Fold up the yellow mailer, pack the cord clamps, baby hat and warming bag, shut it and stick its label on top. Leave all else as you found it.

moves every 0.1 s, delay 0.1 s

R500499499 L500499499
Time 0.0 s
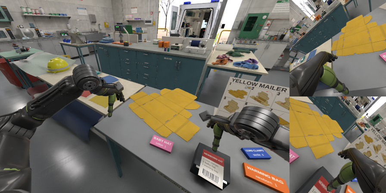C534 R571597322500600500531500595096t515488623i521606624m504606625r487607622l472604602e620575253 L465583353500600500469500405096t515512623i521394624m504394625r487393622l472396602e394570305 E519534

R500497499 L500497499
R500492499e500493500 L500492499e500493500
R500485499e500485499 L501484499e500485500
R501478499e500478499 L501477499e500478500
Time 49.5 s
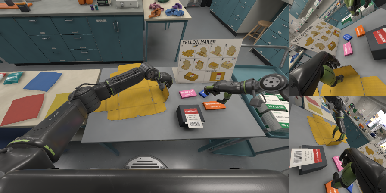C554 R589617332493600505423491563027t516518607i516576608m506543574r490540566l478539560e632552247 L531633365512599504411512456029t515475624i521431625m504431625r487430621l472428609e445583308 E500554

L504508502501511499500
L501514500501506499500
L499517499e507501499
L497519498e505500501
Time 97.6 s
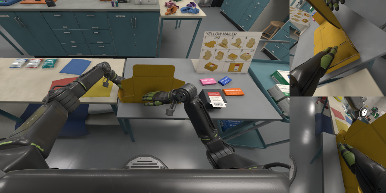C553 R521635323502600499417502556029t555604574i526644597m504653602r481644598l461620589e578621258 L455654374482598499403482487030t555396575i527357596m504346601r483358601l460378585e423583306 E500554

R514503462501501502500
R510504468500500502500l499503496
R507505475500499502500
R505505479l499503497
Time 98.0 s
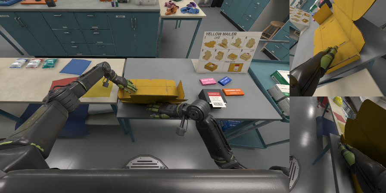C553 R526637309498600501417498556029t555604574i526644597m504653602r483645598l461621588e584622242 L455654374482598499403482487030t555396575i527357596m504346602r483358601l460378585e423583306 E500554

R504505481500499501500
R510503484500498500500l499502497
R522499490500498499500
R534494497498498498500e524487494 L496503497
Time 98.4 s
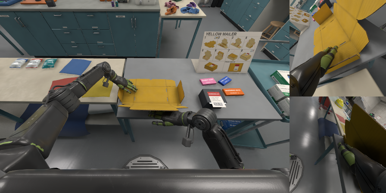C553 R532638303498600502416498554029t555604574i526644597m504653602r483645598l460623585e590619234 L455654374482598499403482487030t555396575i527357596m504346602r483358601l460378585e423583306 E500554

R545489503497498496500e528484501 L501487497e498488505
R550487507497498495500e531481506 L499472497
R550486510497497495500l500499501e530479508 L489460496m501518513
R548487514498495496500e526480513 L476456491499501502500m501496497
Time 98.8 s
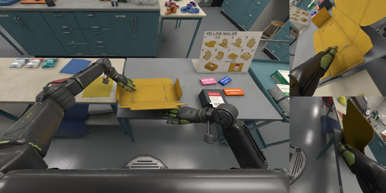C554 R552633304504600497414505550029t555604574i526644597m504653602r483645598l460623585e603611234 L454644372476597497404476487019t555396575i527357596m503368621r483358601l460378585e417577305 E500554

R544489520499493496500e521482519 L463462484500503499500m501485488
R541491525499492496500 L455472478500504497500m501483486
R539491528499491497500 L452476477500504496500m501489491
R539492529499490497500 L456480473500503495500m501492492
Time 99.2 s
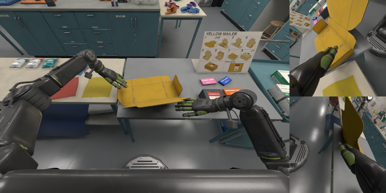C554 R571629315509600496409510539029t555604574i526644597m504653602r483645598l460622585e611603244 L437631365480598499402480492027t555396575i527357596m504351607r483358601l460378585e399573297 E500554

R540492530500490497500 L463486466500501495500
R540492530500490498500 L469493457500498495500
R539492529500490498500 L476499450500495496500e460494453
R532493523500492497500r500498502 L480502447500493496500e463490449
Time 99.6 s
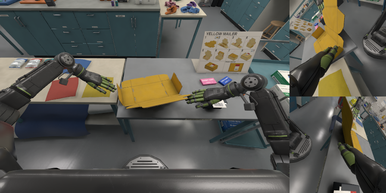C554 R588625328512599497404512525029t555604574i526644597m504653602r483645598l460622586e614596257 L424627347487599500401487490029t555396575i527357596m505347602r483358601l460378585e381571279 E500554

R517496512500496498500r500500499 L482504445499492495500e468487448
Rr500500499 L486504446500493495500e473482449
L493504449500494496500
L501504453500494497500
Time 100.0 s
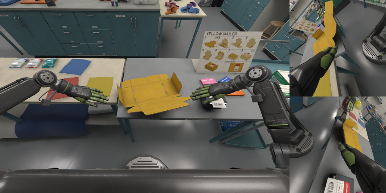C554 R592624331513599497403514521029t555604574i526644597m504653602r483644598l460622586e615594261 L419629325493600499402493480029t555396575i527357596m505347602r483358601l460378585e369563257 E500554

L510504456500495498500
L515505458500497498500
L517504460500497498500
R500499499 L514503467
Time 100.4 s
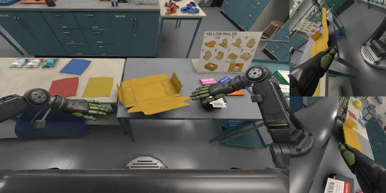C554 R592625331513599497403514521029t555604574i526644597m504653602r483644598l460622586e614594261 L424631307496600499404496474029t555396575i527357596m505347602r483358601l460378585e366555245 E500554

L508501482
L502500495499499500500
hold
L500499500500500500500
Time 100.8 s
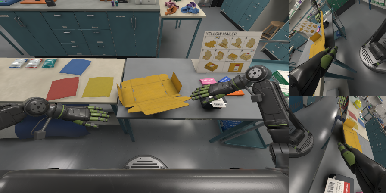C554 R592625331513599497403514522029t555604574i526644597m504653602r483644598l460622586e615594261 L426632303496600499404496472029t555396575i527357596m505347602r483358601l460378585e366553243 E500554

hold
hold
R500499498
R500499498
hold
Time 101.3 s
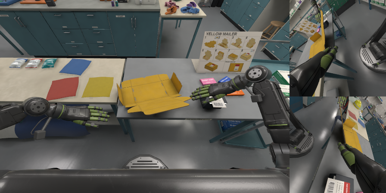C554 R592625331513599497403514522029t555604574i526644597m504653602r483644598l460622586e615594261 L426632303496600499404496473029t555396575i527357596m505347602r483358601l460378585e366553243 E500554

hold
L507501482500499499500
L513503468500497499500
L511502474
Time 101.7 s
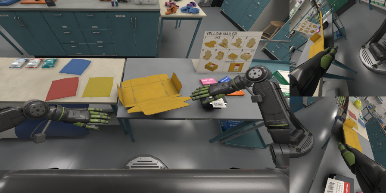C554 R592625331513599497403514522029t555604574i526644597m504653602r483644598l460622586e615594260 L429632296497600499404496471029t555396575i527357596m505347602r483358601l460378585e365550240 E500554

hold
hold
R500499500
hold
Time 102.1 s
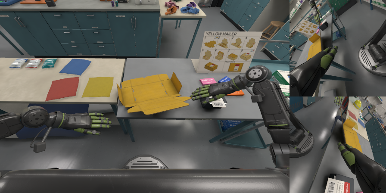C554 R592625331513599497403514522029t555604574i526644597m504653602r483644598l460622586e615594261 L430633294497600499405497470029t555396575i527357596m505347602r483358601l460378585e365549240 E500554

hold
hold
L500500499
hold
hold
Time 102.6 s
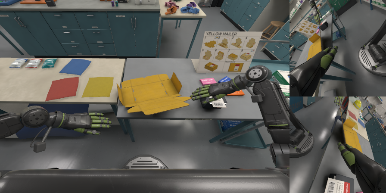C554 R592624331513599497403514522029t555604574i526644597m504653602r483644598l460622586e615594261 L430633294497600499405497470029t555396575i527357596m505347602r483358601l460378585e365550240 E500554

hold
R513507509501499504500 L504496510500492501500
R523515515502499507500 L508493522500485502500
R510519498502502509500 L511491529499483502500
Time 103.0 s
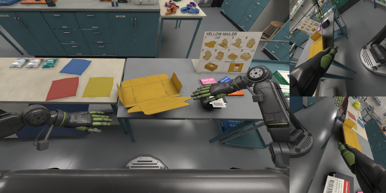C553 R597628335508600498403508521029t555604574i526644597m504653602r483644598l460622586e614594263 L432632299496600498408495460029t555396575i527357596m505347602r483358601l460378585e366552242 E500554

R491518475502505508500 L510491533499486502500
R478517459502506508500e498519450 L507491538499492503500
R474515455503506508500e494520446 L505492543499498504500
R471516459503506508500e489519449 L504493550499504504500
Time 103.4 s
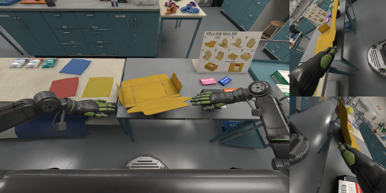C554 R589636321496600502404496528029t555604574i526644597m504653602r483644598l460622586e613601244 L435629315492600495415491449029t555396575i527357596m505347602r483358601l460378585e368562253 E500554

R469517466502505508500e485517457 L505493554499507504500e520524548
R466517478502503508500e481517471 L506493556499508504500
R464517490502501509500 L508496554498508504500
R462517497502500509500 L514502550498508504500
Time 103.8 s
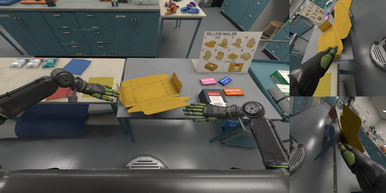C554 R574643311484599506407483533029t555604574i526644597m504653602r483644598l460622586e605609231 L437626339486599493410484459029t555396575i527357596m505347602r483358601l460378585e378571274 E500554

R461517500503499508500 L520508546499506504500
R460516500503499508500 L527514541499504504500
R461516501503499509500 L531519537499503505500
R461516501503499509500 L529526531500503504500
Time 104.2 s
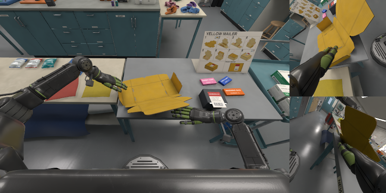C554 R557651311472596509410470531029t555604574i526644597m504653602r483644598l460622586e596615229 L447632357479597491409477466029t555396575i527357596m505347602r483358601l460378585e396577293 E500554

R463515501503500508500 L524532525500502503500
R477509500502500505500 L513539514
R492502499 L504542504
L497533499
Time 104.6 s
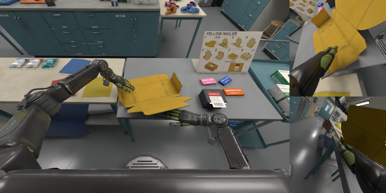C554 R547655312465593512412463530029t555604574i526644597m504653602r483644598l460622586e589619229 L454648364476597490409474468029t555396575i527357596m505347602r483358601l460378585e409583299 E500554

R500499498 L496520498e503505498
L495513498
L494514496500500501500m498501502
L495512497m498502503
